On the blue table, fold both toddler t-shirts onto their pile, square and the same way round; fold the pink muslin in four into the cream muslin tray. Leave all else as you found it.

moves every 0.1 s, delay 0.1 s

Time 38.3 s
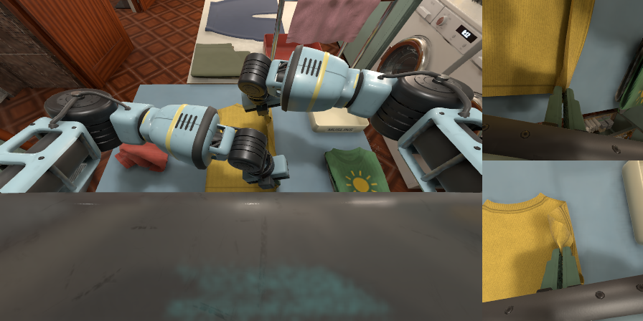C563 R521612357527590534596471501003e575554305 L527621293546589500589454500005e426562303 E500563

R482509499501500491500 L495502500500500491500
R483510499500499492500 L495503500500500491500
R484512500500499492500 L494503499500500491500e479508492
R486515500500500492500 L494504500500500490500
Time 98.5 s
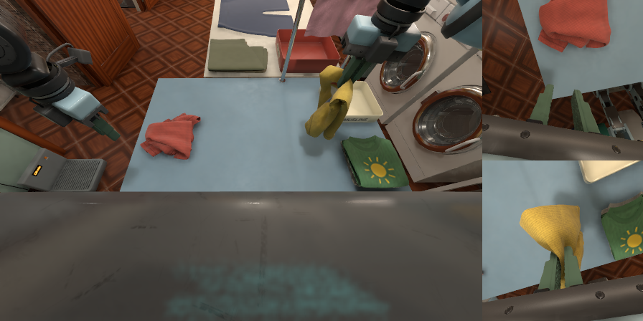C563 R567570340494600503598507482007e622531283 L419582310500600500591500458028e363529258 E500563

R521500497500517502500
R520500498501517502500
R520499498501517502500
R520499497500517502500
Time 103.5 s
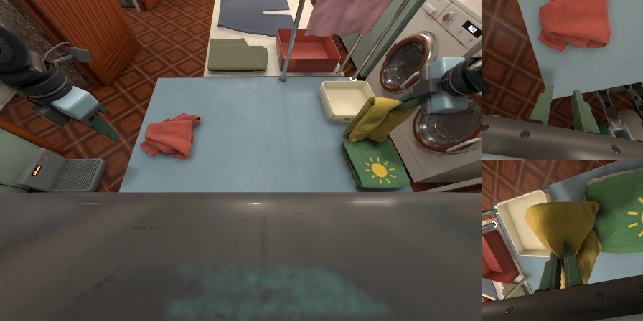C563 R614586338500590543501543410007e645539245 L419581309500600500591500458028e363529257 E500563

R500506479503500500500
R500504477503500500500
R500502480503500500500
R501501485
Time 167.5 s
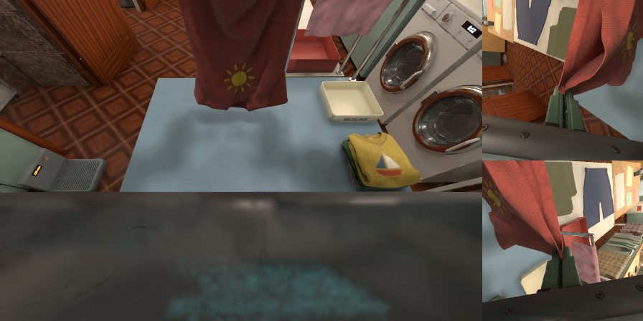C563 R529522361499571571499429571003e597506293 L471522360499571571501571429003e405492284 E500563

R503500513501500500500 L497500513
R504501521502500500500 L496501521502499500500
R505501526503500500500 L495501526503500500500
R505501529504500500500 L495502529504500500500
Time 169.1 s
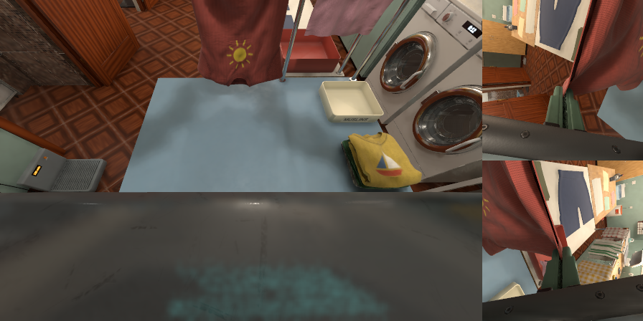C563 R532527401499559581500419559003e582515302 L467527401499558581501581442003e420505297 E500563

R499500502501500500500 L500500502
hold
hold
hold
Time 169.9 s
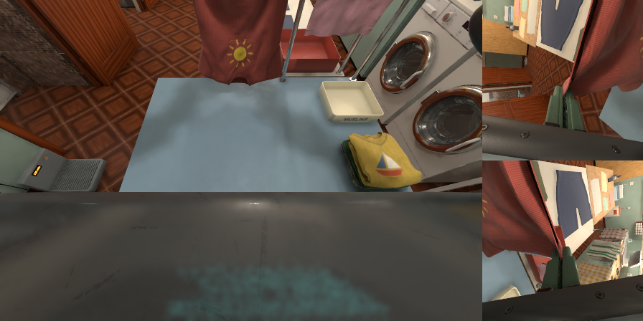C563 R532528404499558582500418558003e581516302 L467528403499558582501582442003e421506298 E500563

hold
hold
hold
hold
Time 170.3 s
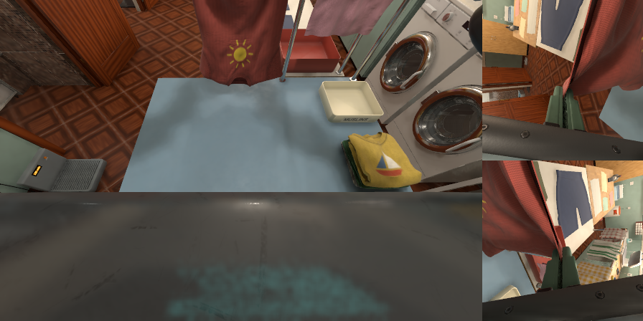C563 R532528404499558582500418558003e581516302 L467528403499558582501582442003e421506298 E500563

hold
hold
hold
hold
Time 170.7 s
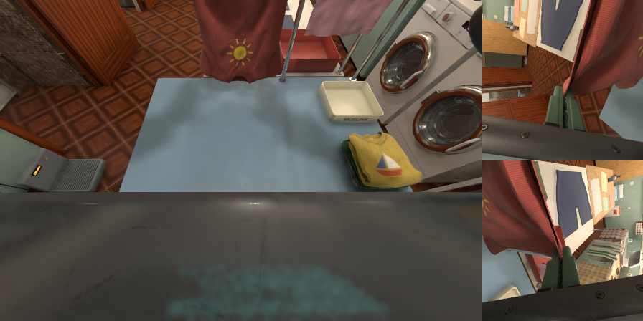C563 R532528404499558582500418558003e581516302 L467528403499558582501582442003e421506298 E500563

hold
hold
hold
hold
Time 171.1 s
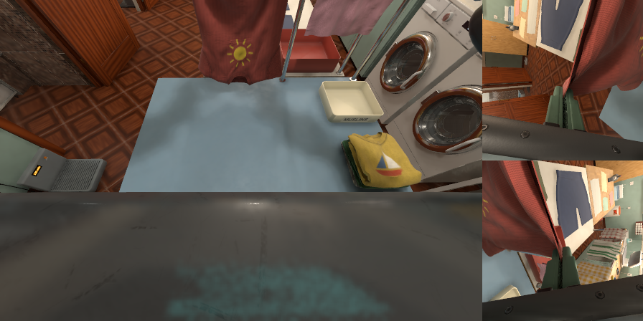C563 R532528404499558582500418558003e581516302 L467528403499558582501582442003e421506298 E500563

hold
hold
hold
hold
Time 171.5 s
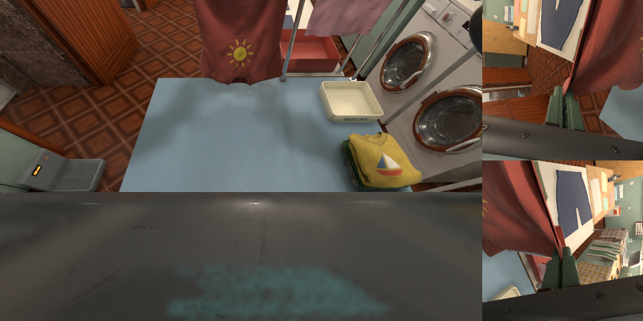C563 R532528404499558582500418558003e581516302 L467528403499558582501582442003e421506298 E500563

hold
hold
hold
hold
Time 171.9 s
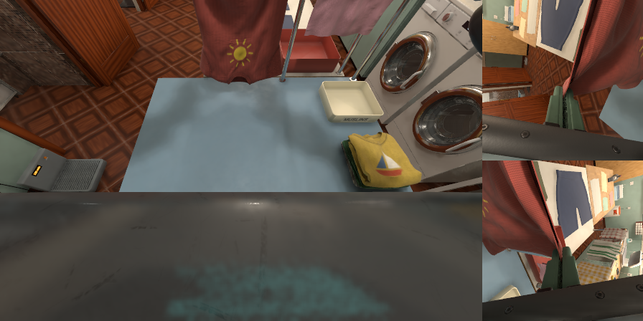C563 R532528404499558582500418558003e581516302 L467528403499558582501582442003e421506298 E500563

hold
hold
hold
hold
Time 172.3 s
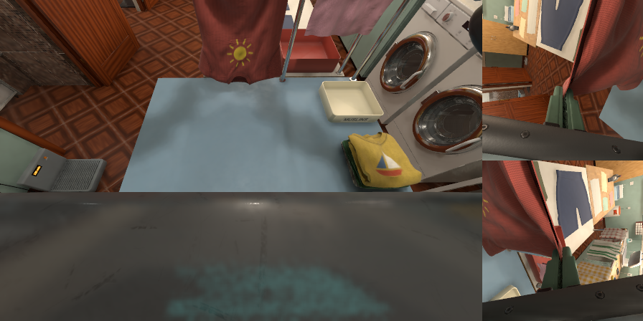C563 R532528404499558582500418558003e581516302 L467528403499558582501582442003e421506298 E500563

hold
hold
R500507500e502500499 L501507500
R500515499499500500500 L501515499
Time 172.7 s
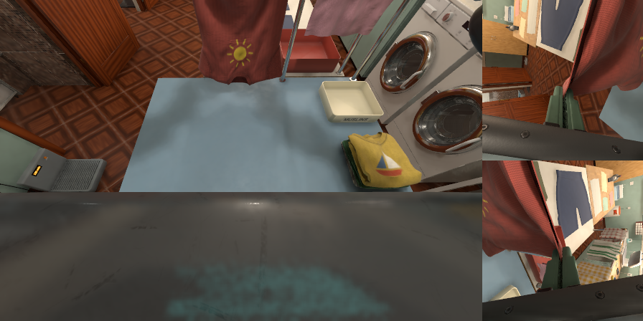C563 R532529403499558582499418558003e581516302 L467529403499558582501582442003e421506298 E500563

R500520496 L501521497499500500500
R500521492498500500500 L501521492498500499500
R500519482498500500500 L500519482497500499500e487498496
R500515473498500500500 L500515472497500500500
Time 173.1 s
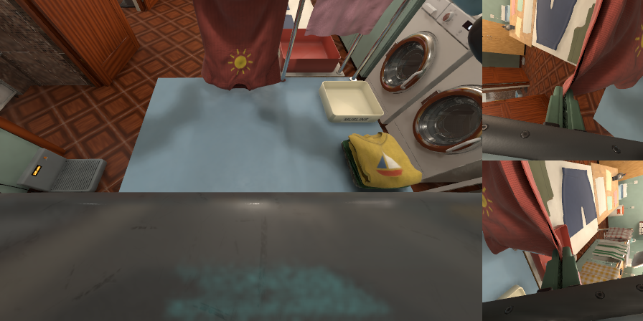C563 R532537399499560580499420560003e585519302 L468538399499560580501580440003e417508298 E500563

R501513469498500500500 L500513468498500500500
R501516470497500500500 L500516470498500500500
R501517473 L499517473498500500500
R500518475498500500500e514502495 L500518475
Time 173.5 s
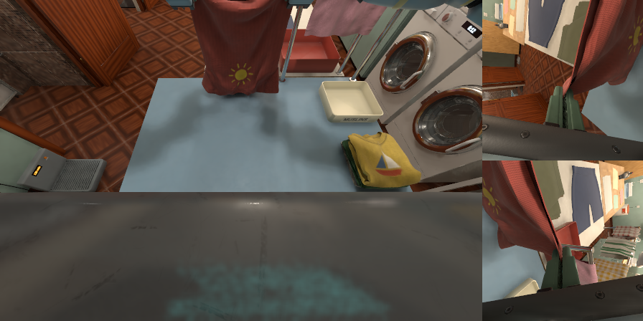C563 R532544387499562579499421562003e594521300 L468544386499562579501579438003e409507295 E500563

R500519475 L500519475498500500500
R500518475499500500500 L500518475
R501520475498500500500 L500520475498500500500
R501519476 L501520475e492501496
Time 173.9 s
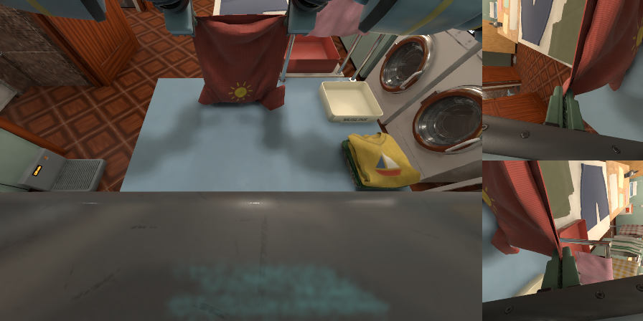C563 R532552376499563577499423563003e600523298 L468553376499563577501577437003e404508293 E500563

R501520476 L500520476498500500500
R501520476499501500500e510505496 L500519476
R500518476498500500500 L500518476499500500500
R500519476 L500521475
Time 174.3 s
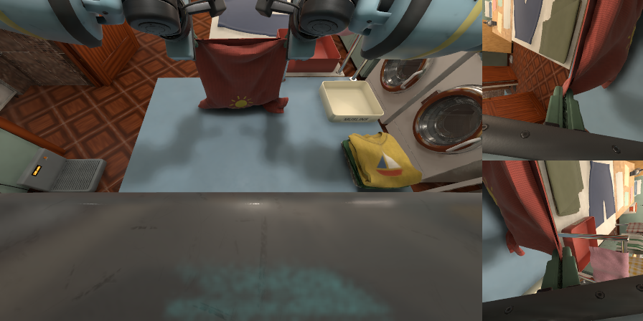C563 R532559367499564577500423564003e603525296 L468559366499564577501577436003e401508292 E500563

R500521476 L500521476498500500500
R500521476499500500500 L500520476
R501520477 L500520476
R501520477499500500500 L500521477499500500500e498505501
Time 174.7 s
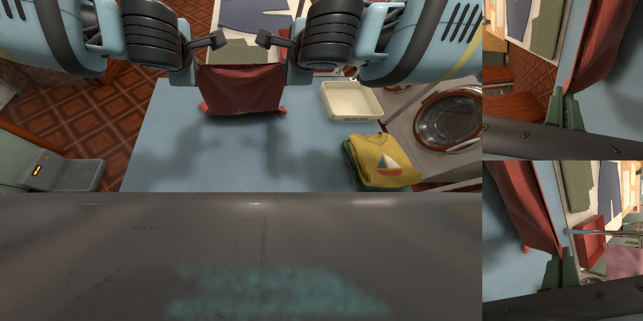C563 R532568356499566575499425566003e606528295 L468568356499566575501575434003e399511292 E500563

R500521477498500500500 L500521477498500500500e499504501
R500521478 L500522477
R501523478e502508499 L500522478498500500500
R500521479499501500500 L500521479
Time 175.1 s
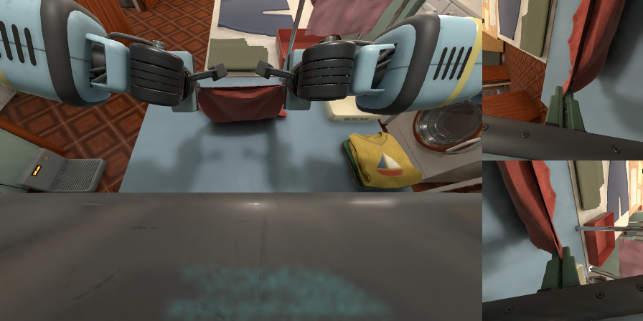C563 R532577347499567574499426567003e608533294 L468577346499567574501574433003e398514292 E500563

R500523479 L500523479
R500525478498500500500 L500525478499500500500
R501523479 L500523479
R501522480499500500500 L500523479498500500500
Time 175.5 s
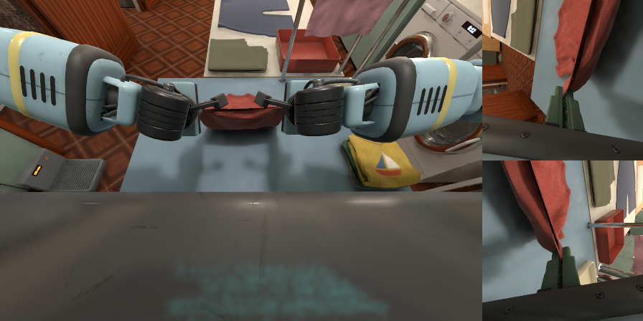C563 R532589337499568573499427568003e609539294 L468589336499568573501573432003e399521295 E500563

R500524480 L501523479
R500524480499500500500 L501523480e505515506
R500523479 L500524480499500500500e507514506
R500522479499500500500 L500523479e507516506
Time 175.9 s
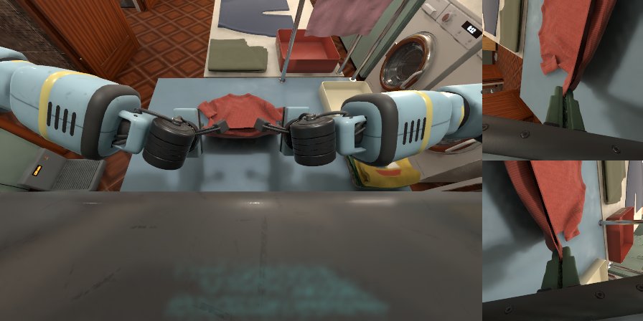C563 R532599328499569572499428569003e608546295 L469599327499569572501572431003e401528298 E500563

R500524479 L500524478499500500500e507519506
R500523480 L500523479499500500500e507520505
R500523479499500500500 L500523479e508521505
R500523479 L500523479499500500500e509520505
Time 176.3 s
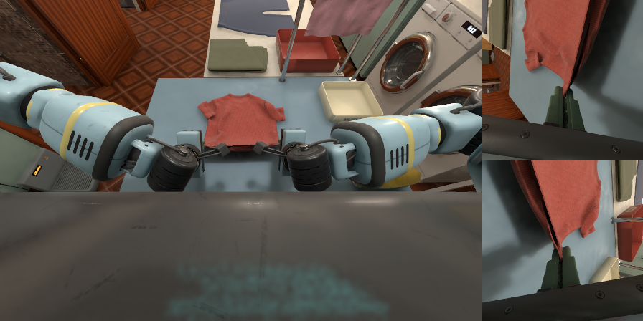C563 R532609319499570571499429570003e606553294 L469609318499570572501572430003e404536300 E500563

R500523479499500500500 L500523479e509520505
R500523479e494516500 L500523480499500499500
R500524479 L500524480
R500523481 L500523480
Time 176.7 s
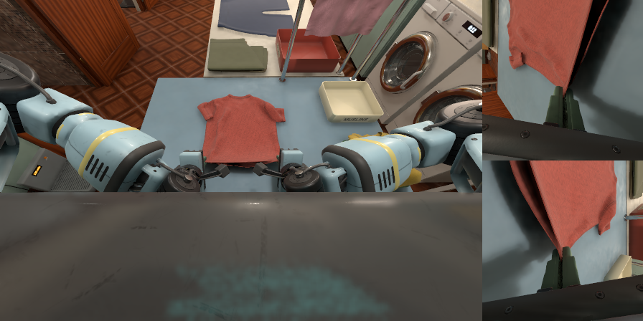C563 R532619310499570571499429570003e604561294 L469619309500571571501571429003e408546301 E500563

R501519484 L501519484
R501513489 L500513489
R500507494 L500507494
hold
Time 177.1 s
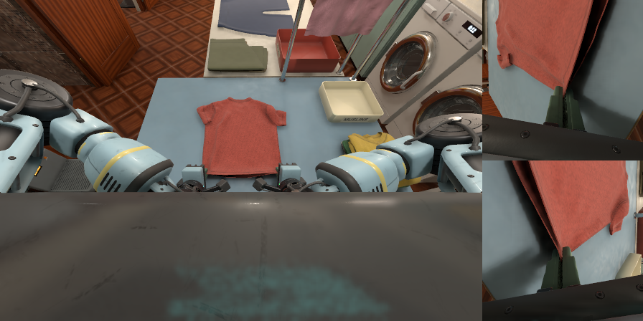C563 R533625305499570571499429570003e602567293 L469625304500570571501571430003e411553301 E500563

hold
L500500500
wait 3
R500502499 L500501499
R500503498500500500510 L500502498500500500507
R500501498498500500507 L500501498498500500500
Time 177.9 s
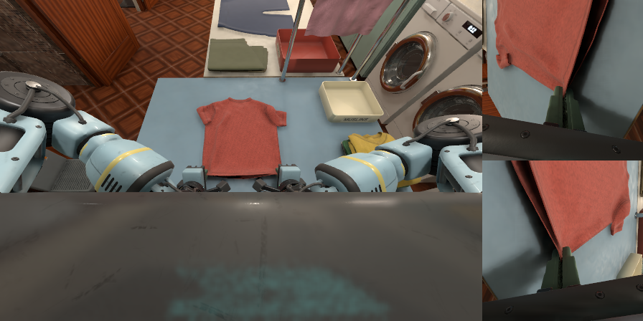C563 R533625304499571571499429571004e602567293 L469625303499571571501571429003e411553301 E500563

R500498499497500500509 L500499499497500500513
R500497499497500500500 L500497499497500500500
R500497498496500500500 L500497498496500500500
R500499494492500500500 L500499494492500500500e496490500
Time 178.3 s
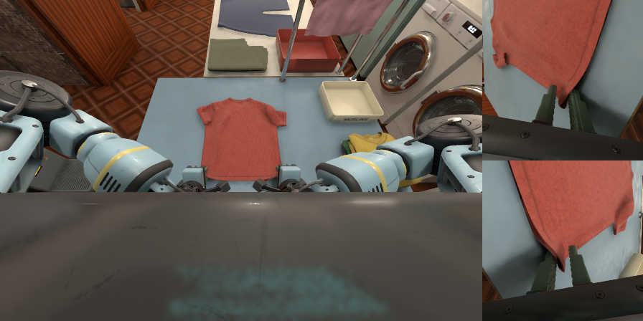C563 R533625304499573568499432573020e603566293 L469625303499573568501568427020e409551301 E500563

R500501490488500500500 L500501490488500500500
R500502486486500500500 L500502486486500500500
R501501484486500500500e503492501 L500501484486500500500
R500500484486500500500 L500499484486500500500
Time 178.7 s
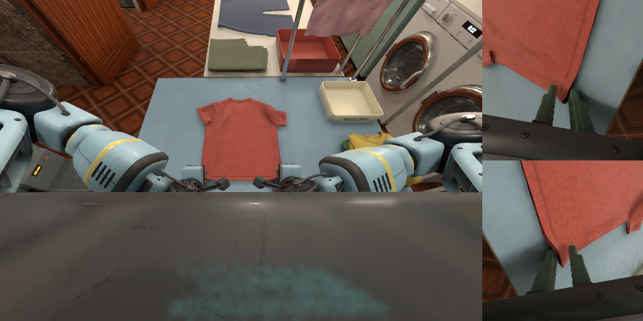C563 R533625299499584554499446584020e605563292 L469625298499584554501554416020e407548300 E500563

R500498486486500500500 L500497486486500500500
R500496488485500499500 L499496489486500501500
R501492491486500499500 L499493491486501501500
R501485497487500500500 L499486496487500500500
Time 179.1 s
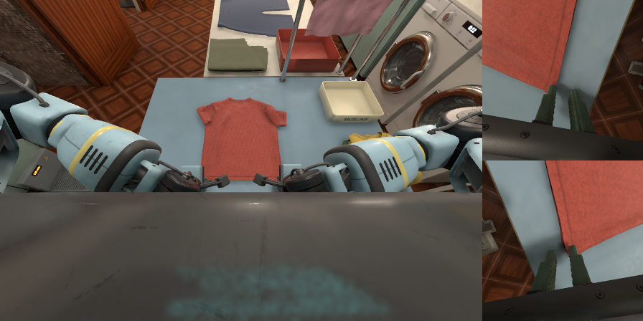C563 R533624293499593538499462593020e606561293 L469624293499593538501538407020e404544299 E500563

R500478501488500500503 L500479500488500500503e490473496
R500474503488500500500 L500475503489500500500
R500475502488501500500 L500474505489499500500
R498482501492506501500 L499479506492494499500
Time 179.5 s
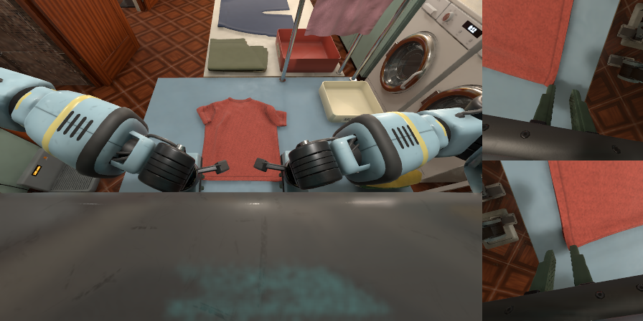C563 R533615293500598520499480598023e608553293 L469616292500598520501520402023e400534297 E500563

R495489500496512501500 L499485508495488498500
R491494500497515502500e491497505 L497488511497485497500
R488494500497516502500 L496489515498484497500
R484495500498516502500 L496490518498484497500
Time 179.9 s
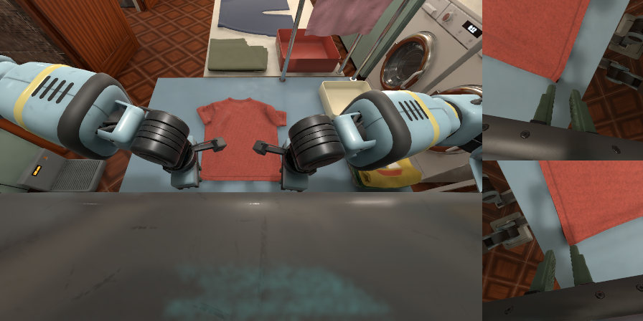C563 R530609294499599511517489598023e606550295 L468608296501599511519511402023e394530294 E500563

R482496499498515502500 L496491519498485497500
R480496500497515502500 L496491521498485497500
R478497500497516502503 L496493522498485497500
R477498500498516502500 L497495522497485497500
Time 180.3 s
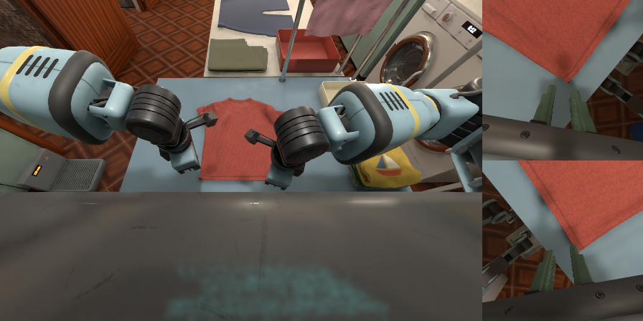C563 R522608294499600507539494592023e598552299 L467604305503600509541506409023e391529292 E500563

R478498499498515502500 L497495521497485497500
R479498500498515503500 L498496520498484498500e500498500
R480499500498515503500 L499498519499484498500e499498500
R481500499498515501500 L500499517501485497500
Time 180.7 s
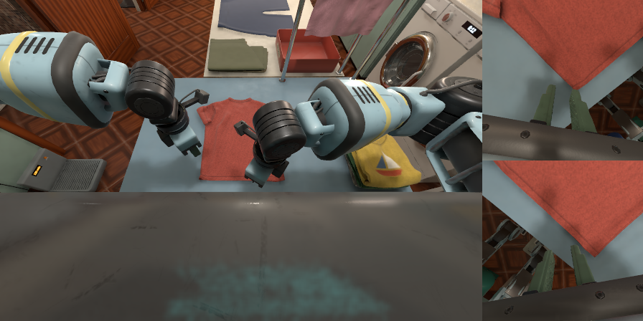C563 R514607293497600505557498582026e591554301 L466602313506600506559502419023e390529291 E500563

R481499499499515500500 L500500516503486497500
R481500498499514500500 L500501515504486498500
R482500498499514500500 L502500515504486498500
R483501497499514500500e480500504 L503499516504486498500
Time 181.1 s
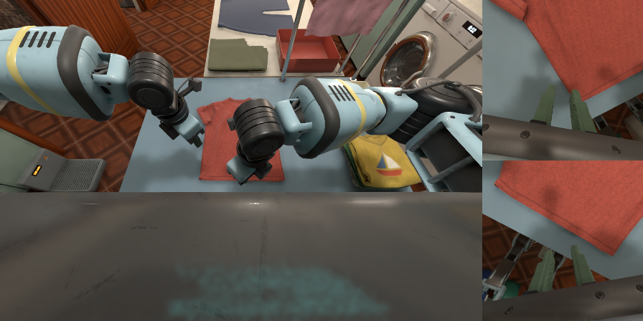C563 R505606293497600503576501566026e581556304 L466602320507599512577502436023e391530292 E500563

R482501496500514500503e480500503 L503500515504485498500
R482500496500515499500 L503500515504485498500
R481500496499515499500 L504500515504486498500
R481501495499514500500 L505501514504486498500
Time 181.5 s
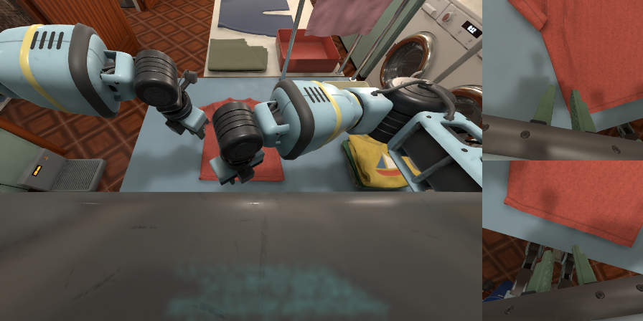C563 R497607291498600502588500547029e571557305 L467602327507598519589503455023e393531293 E500563

R481501495500514500500 L505500514504486498500e508498505
R481502494500514500500 L505500514504486498500
R481502494499515500500 L506499514504486498500
R481502494499515500500 L506500514504485498500
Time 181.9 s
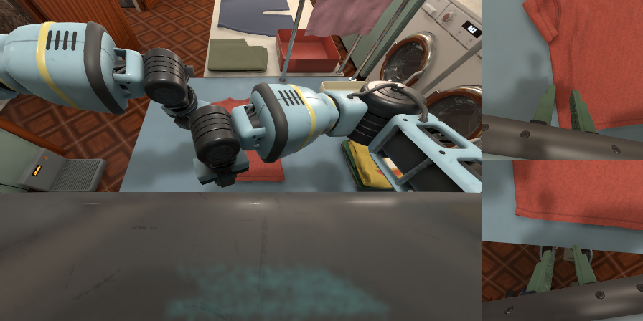C563 R489607289499600501596500528029e562559305 L469602333505596526597502475023e397530295 E500563

R481503494499514500500 L507500514504485498500
R481504493500514500500 L508500513505486498500
R482503493500513500500 L507500512504487498500
R488502495500508500500 L504500507502492499500
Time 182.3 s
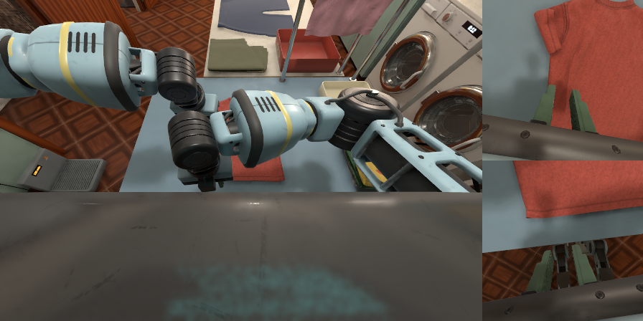C563 R480609286500600500600500506029e554562303 L472602339501594533600500496023e401532298 E500563

R496501499500503500500 L502500503501497500500
R500500500
hold
B501500500
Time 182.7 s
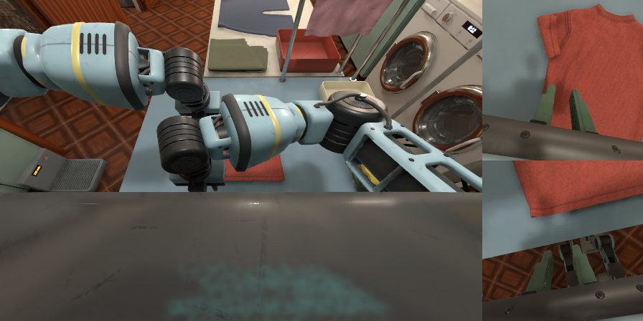C563 R478609285500600500600500501029e552562303 L473602340499594534600500501023e402532299 E500563

B510500500
B525500500
B538500499
B542500499
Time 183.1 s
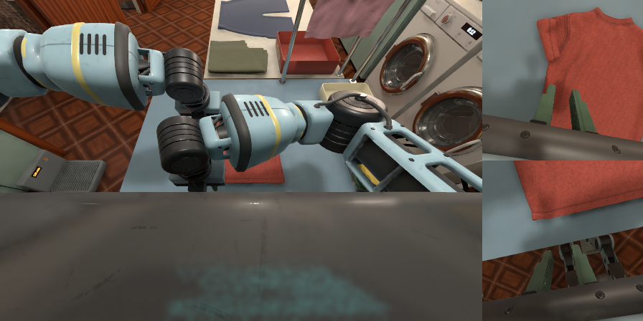C563 R478609286500600501600500501029e552562305 L473601341499594535600500501023e402532300 E500563

B536500499
B521500500
R500499496500500500500
hold
